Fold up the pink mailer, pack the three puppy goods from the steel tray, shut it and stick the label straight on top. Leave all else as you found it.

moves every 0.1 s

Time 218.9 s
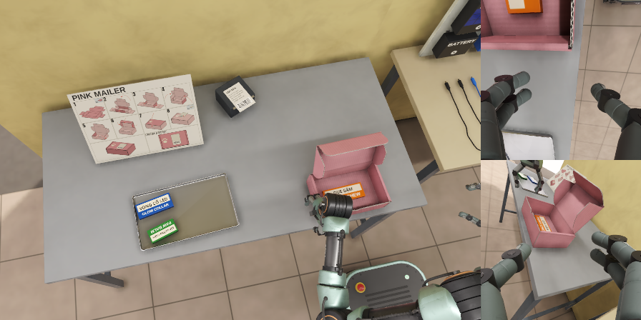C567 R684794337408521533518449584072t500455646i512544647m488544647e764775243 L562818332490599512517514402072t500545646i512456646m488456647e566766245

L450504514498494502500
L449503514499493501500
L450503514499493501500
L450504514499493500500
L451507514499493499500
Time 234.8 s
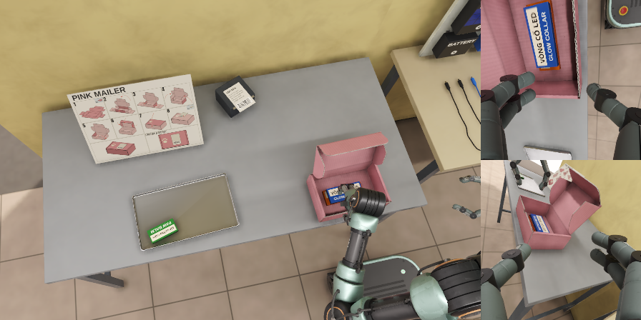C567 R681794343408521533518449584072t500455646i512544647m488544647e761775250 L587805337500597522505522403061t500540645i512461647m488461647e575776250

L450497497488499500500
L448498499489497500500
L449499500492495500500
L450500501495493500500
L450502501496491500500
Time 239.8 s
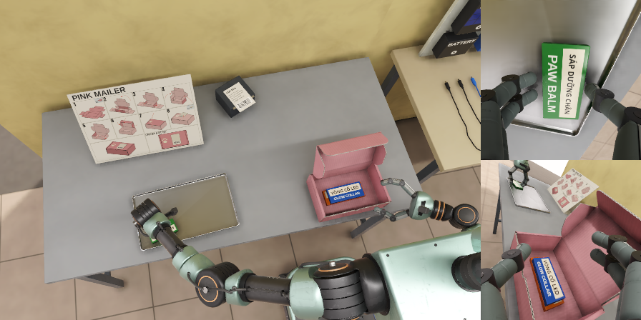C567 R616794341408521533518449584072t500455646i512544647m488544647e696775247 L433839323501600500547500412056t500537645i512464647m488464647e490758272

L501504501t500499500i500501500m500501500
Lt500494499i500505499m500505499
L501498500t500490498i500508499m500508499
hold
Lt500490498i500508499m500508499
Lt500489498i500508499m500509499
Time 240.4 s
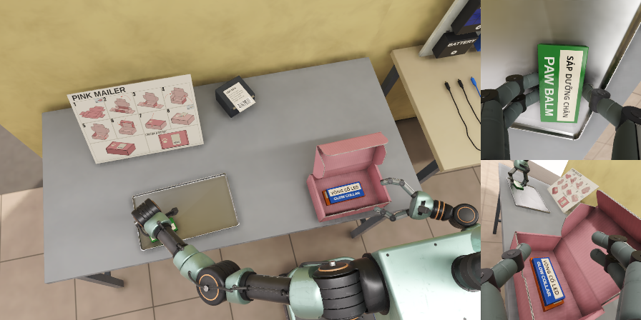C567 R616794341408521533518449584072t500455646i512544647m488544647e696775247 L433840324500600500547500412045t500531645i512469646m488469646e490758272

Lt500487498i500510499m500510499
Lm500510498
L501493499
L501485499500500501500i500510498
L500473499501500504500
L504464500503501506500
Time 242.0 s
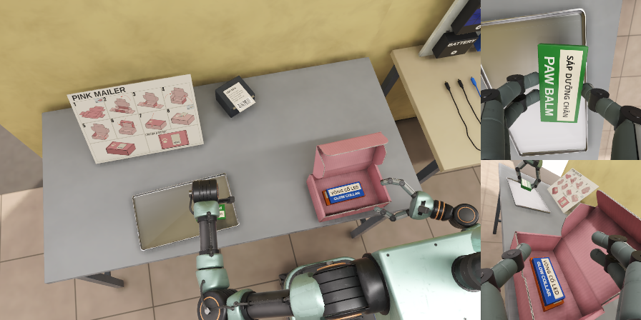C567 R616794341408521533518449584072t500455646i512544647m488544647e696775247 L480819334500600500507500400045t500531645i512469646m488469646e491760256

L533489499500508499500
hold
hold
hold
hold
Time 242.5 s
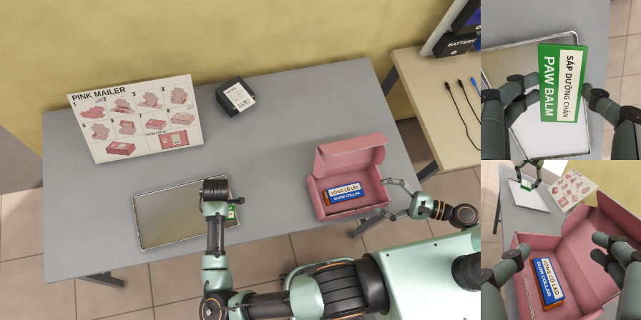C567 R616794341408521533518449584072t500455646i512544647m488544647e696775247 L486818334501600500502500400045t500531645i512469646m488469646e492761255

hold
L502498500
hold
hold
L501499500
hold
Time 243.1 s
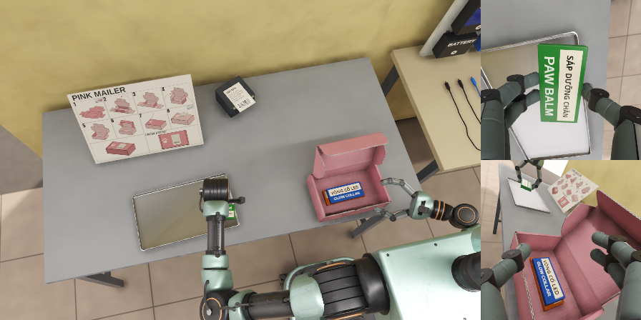C567 R616794341408521533518449584072t500455646i512544647m488544647e696775247 L486817335501600500502500400045t500531645i512469646m488469646e493761256

hold
B500497500
B498489500
B496477500
B494464500
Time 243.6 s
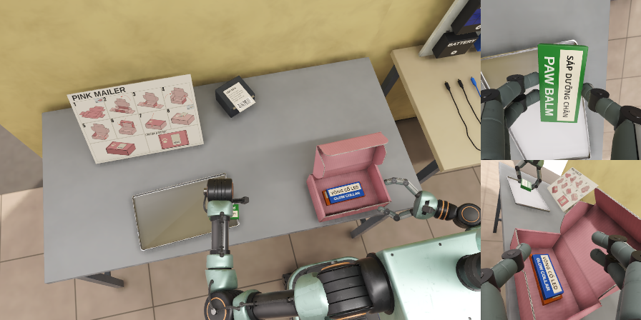C567 R621794342408521533518449584072t500455646i512544647m488544647e701775247 L491818335501600500502500400045t500531645i512469646m488469646e497762256

B492452500
B491444500
B490438500
B490435500
B490436500
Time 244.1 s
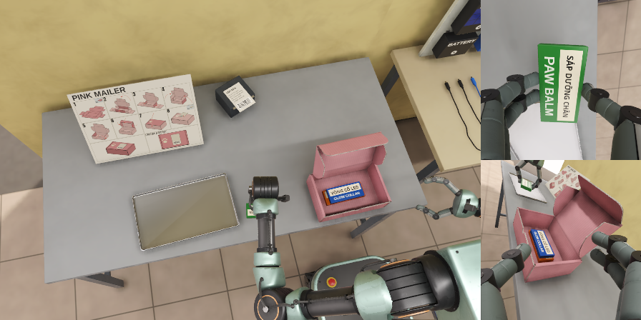C567 R654794343408521533518449584072t500455646i512544647m488544647e731775249 L524817336500600500502500400045t500531645i512469646m488469646e527762257

B490440500
B490445500
B492452500
B494462500
B496474500
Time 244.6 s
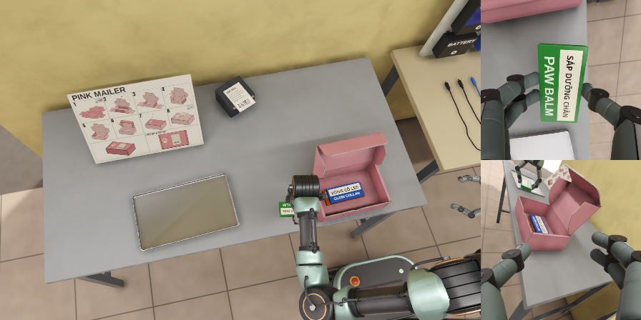C567 R681794344408520533519449584072t500455646i512544647m488544647e758775250 L550817337500600500502500400045t500531645i512469646m488469646e555762258

B498488500
hold
hold
hold
hold
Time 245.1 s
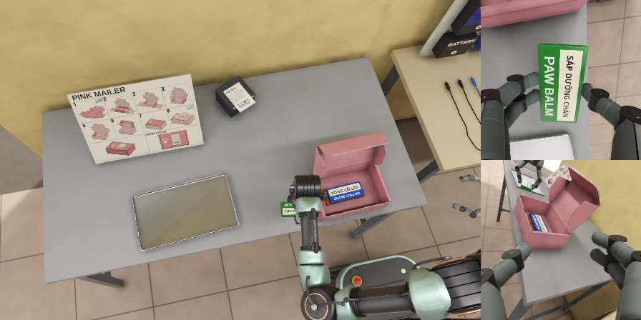C567 R681794344408521533518449584072t500455646i512544647m488544647e761775250 L550818337501600500502500400045t500531645i512469646m488469646e558762258

hold
hold
hold
hold
R501503502505495498500t500501500i500499500m500499500 L523496500502502500500
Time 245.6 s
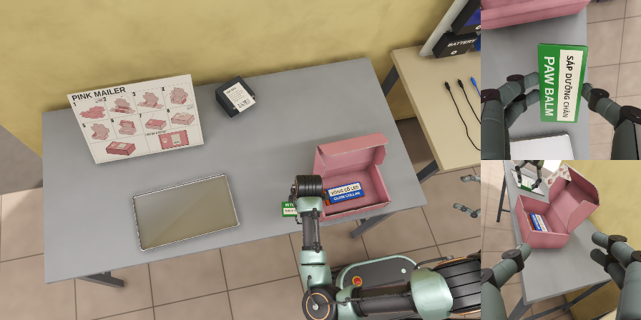C567 R681794344408521533518448584072t500455646i512544647m488544647e761775250 L552817337500600500502500400045t500531645i512469646m488469646e558762259

R503508506511490496500m500499500 L546492502504504500500
R505510509513488495500t500504500i500497500m500497500 L558490503506504501500
R506509508513488495500t500502500 L558491503508502501500
R504509507513488495500t500504500i500497500m500497500 L557492502510501500500
R502509507513488495500t500501500 L555492501511499499500
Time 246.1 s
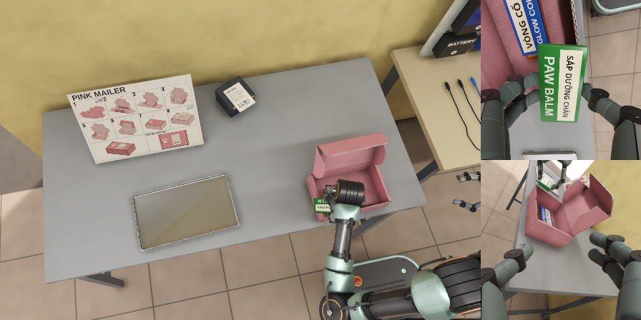C567 R683800348404524517495429571066t500458646i512541647m488541647e766779262 L581813339500599514497514401045t500531645i512469646m488469646e571774255

R502509507513488494500t500504500i500497500m500497500 L553492501512495499500
R503509507513488494500t500501500i500499500m500499500 L550492500513492499500
R504509507513488495500t500504500i500497500m500497500 L544493497513489499500
R503509507513488495500t500501500i500499500m500499500 L535494494511486500500
R502509507513488495500i500499500m500499500 L521499499505487501500
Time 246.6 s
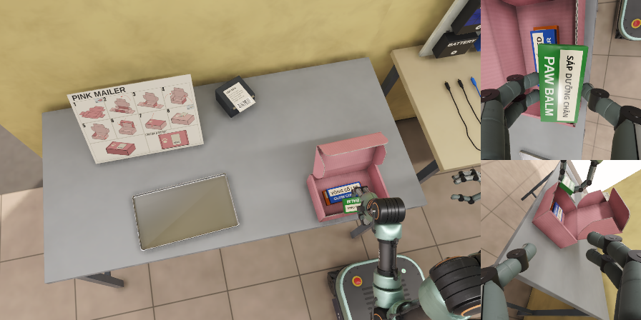C567 R684805352405531503475416549060t500461646i512539647m488539647e765783274 L603810339496594534516534407045t500531645i512469646m488469646e609788247

R502508507513488494500 L509506508499489500500
R502509508513488494500i500499500m500499500 L498515526493494499500
R501510508513488494500t500501500i500498500m500498500 L490522541489498498500
R500509508513488495500t500504500i500497500m500497500 L488526542486500497500
R501509508513488495500t500502500 L490526533485500497500
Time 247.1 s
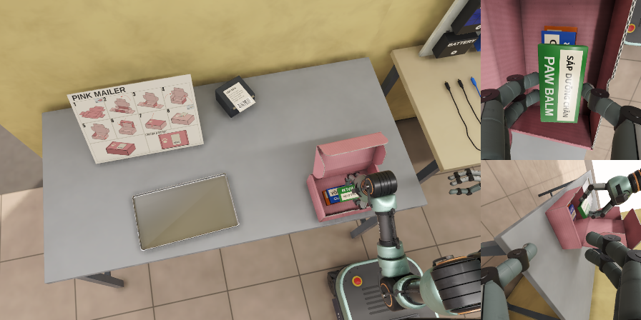C567 R685810356409541491458411520057t500463646i512537647m488537647e761786284 L601820354497598517523517404045t500531645i512469646m488469646e619791268

R502509506513488494500t500503500i500497500m500497500 L495525519486500497500
R503508505513488494500t500501500 L499522507489500498500
R503508505513488494500t500504500i500498500m500498500 L500522501492500499500
R502507506512489495500t500500499i500499500m500499500 L500519500t500490498i500508499m500508499
R501505504508492497500t500499500 L499512499499500499500t500496499i500503499m500503499
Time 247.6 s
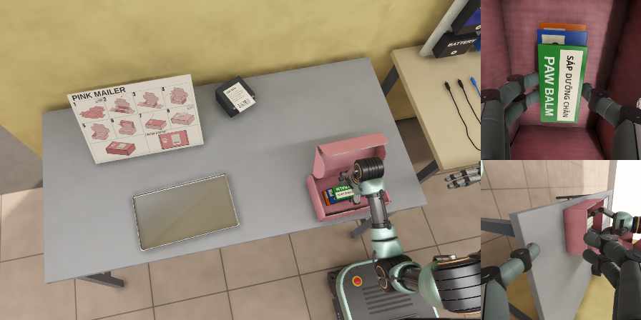C567 R687815359416552483449415491052t500466645i512535647m488535647e756788292 L600832358499600502523502403045t500531645i512469646m488469647e617790281

L499504499t500501500i500499500m500499500
Rt500499500 Lt500502500i500498500m500498500
Lt500503500i500497500m500497500
R500499499 Lt500504500i500496500m500496500
Lt500505500i500495500m500495500
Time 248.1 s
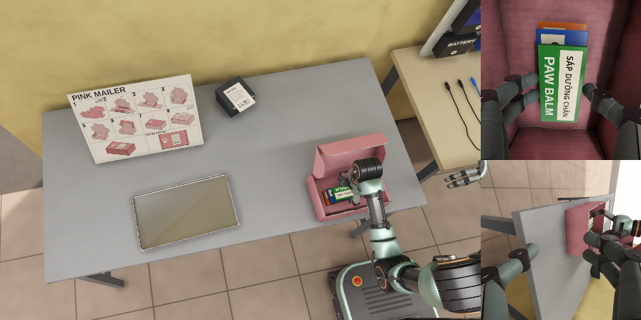C567 R687816360417553482449415489054t500464645i512535647m488535647e755788293 L600833358500600502523502403053t500536645i512465646m488465646e616790281

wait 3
Lt500501500
hold
L500498499
L501487499502500501500
L501475498504500501500
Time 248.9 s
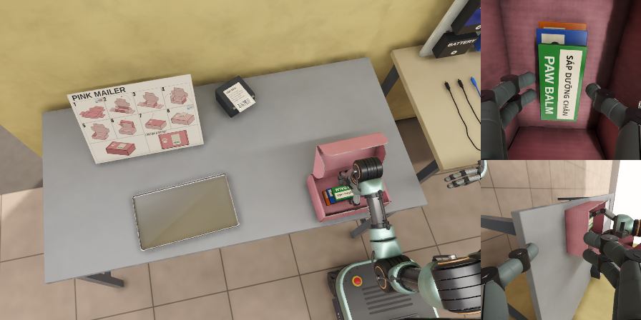C567 R687816360417553482449415489054t500464645i512535647m488535647e755788293 L600831358499600503523503403059t500539645i512462646m488462646e616790280

L501478498504500501500
hold
hold
hold
hold
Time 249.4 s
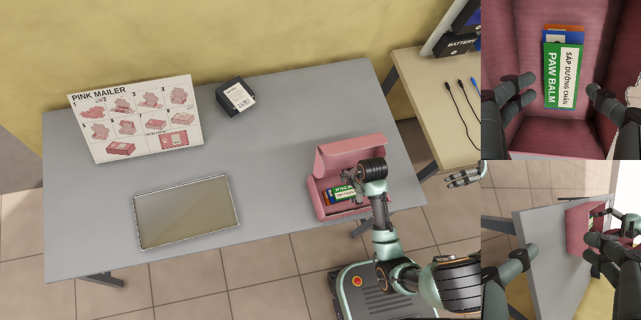C567 R687816360417553482449415489054t500464645i512535647m488535647e755788293 L600826358499600506523506403059t500539645i512462646m488462646e617790280

L500499499
R499499499 L499499498
hold
L499499499
hold
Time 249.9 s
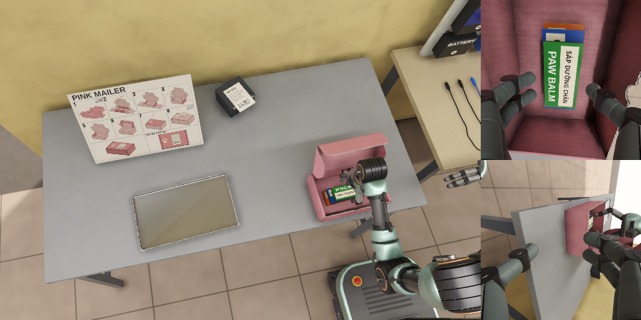C567 R687816360417553482449415489054t500464645i512535647m488535647e755788293 L600825358499600506523506403059t500539645i512462646m488462646e616790279

hold
hold
L501489494507500501500
L503479487514500503500
R500499498 L507474471516500503500
L510474458514500503500
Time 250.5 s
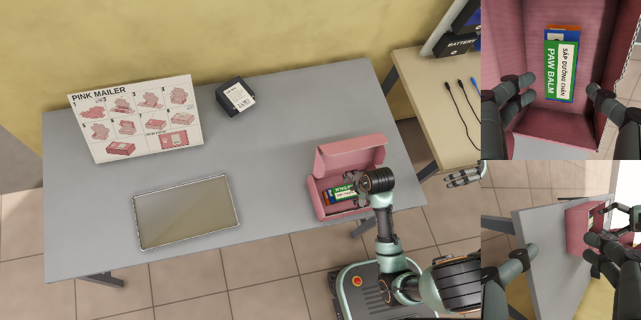C567 R686816360417552482449415489054t500464645i512535647m488535647e755788293 L601819353496598521523521405059t500539645i512462646m488462646e619791268

L511474454514500502500
L509476461512500501500
L504481479508502496500
L498485497503504490500
L494488506500505487500
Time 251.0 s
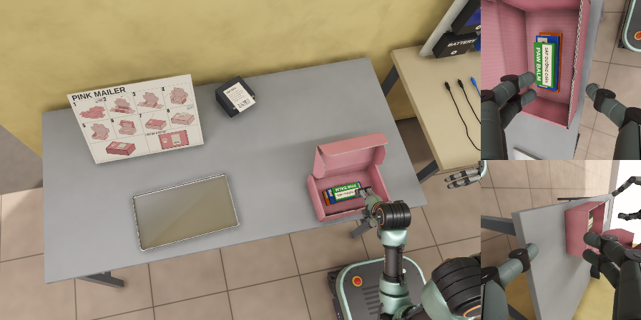C567 R687816359417552482449415489054t500464645i512535647m488535647e755789293 L605807338500592538522537410059t500539645i512462646m488462646e607786244

R498500500501500499500 L493488509499505486500
L495487509500505485500
L495485510500505484500
L495485511500505483500
L493484513500505482500
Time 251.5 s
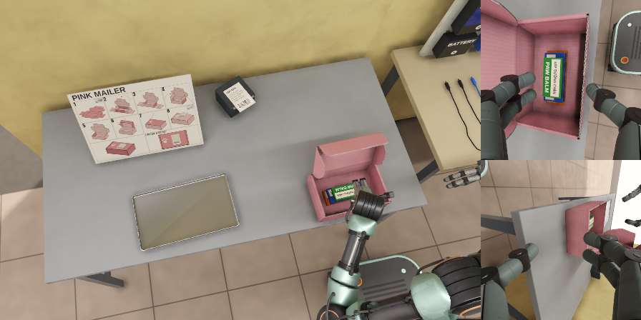C567 R686816359417553482448415489054t500464645i512535647m488535647e754789293 L603801343528589536522530407059t500539645i512462646m488462646e565767248

L493483515499505482500t500499500i500501500m500501500
L496480516497503483500
L502477517495502484500
L508475517493501485500
L512475518492500485500t500499500
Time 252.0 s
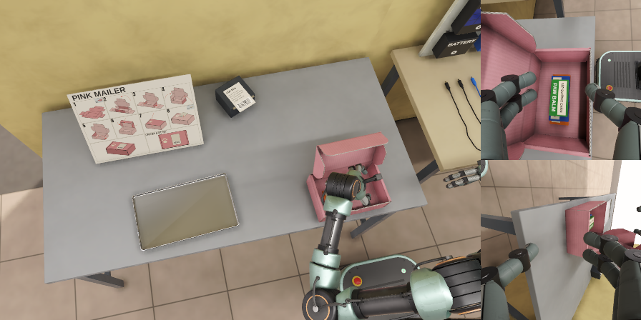C567 R686816360417553483448415489054t500464645i512535647m488535647e754789293 L603790351555579528525516405058t500538645i512463646m488463647e559763259

L515474519491500485500
L518473519490500485500
L520471520490501485500i500501500m500501500
L521471520490501485500
L522471520491500486500t500496500i500503500m500503500
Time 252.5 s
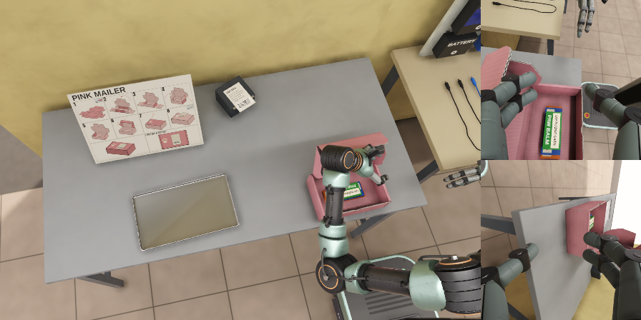C567 R686816360417553482448415489054t500464645i512535647m488535647e754789293 L612776361575564514525492404057t500538645i512463647m488463647e572774282

L521473519491500487500t500499500i500501500m500501500
L513483511494500492500
L505493503
hold
hold
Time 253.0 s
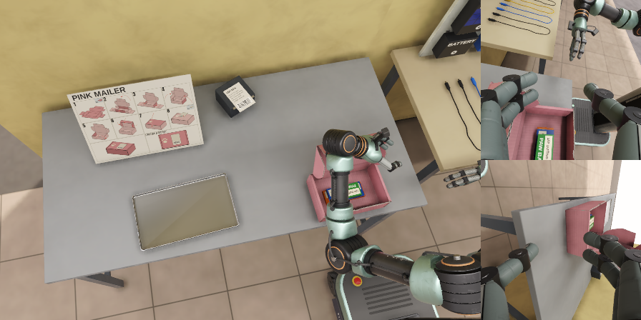C567 R686816360417553482448415489054t500464645i512535647m488535647e755789293 L618768367583556509524480405055t500536645i512465647m488465647e579775293

L500499499
hold
R501499500
R501499500
hold
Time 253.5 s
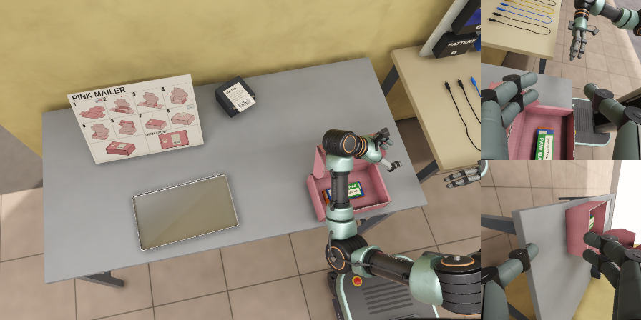C567 R687816360417553482448415489054t500464645i512535647m488535647e755788293 L618768367583556509524481405055t500536645i512465647m488465647e579775293

hold
B500501500
B500509501
B500524503
B500540505
B500552507
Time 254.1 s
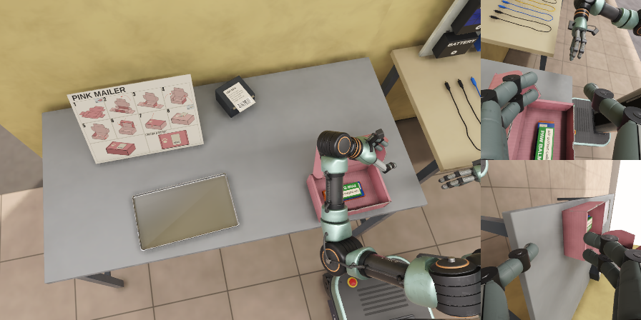C567 R679816358417553482449415488054t500464645i512535647m488535647e746789292 L611768365582556510525481405055t500536645i512465647m488465647e570775290

B500556508
L496500498501500499500 B500551507
B500541505
B499526503
hold
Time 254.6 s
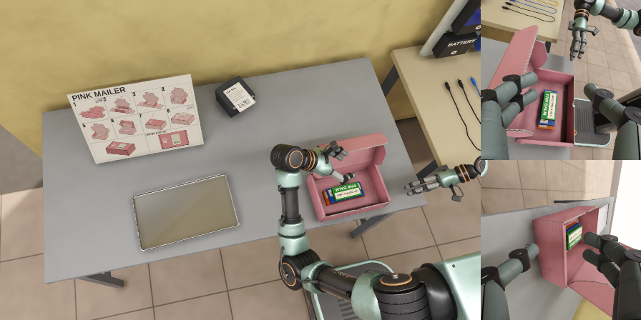C567 R651816353418554480448416487054t500464645i512535647m488535647e722788288 L582769358583555512526481405055t500536645i512465647m488465647e546775283

hold
hold
hold
hold
hold
